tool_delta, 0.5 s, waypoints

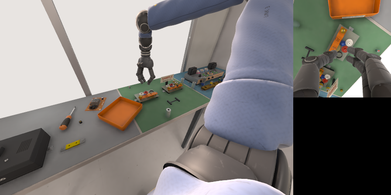R -7 338 644, 0 100 0, -82 0 58, 26, tips 0 -25 177, 15 24 178, -15 23 178. Base. Head -40 37. Camera 487, 0 60 80, 100 0 0

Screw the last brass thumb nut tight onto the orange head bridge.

R321508496501499435501t500500500i500500500m500500500 B500500500 E500500
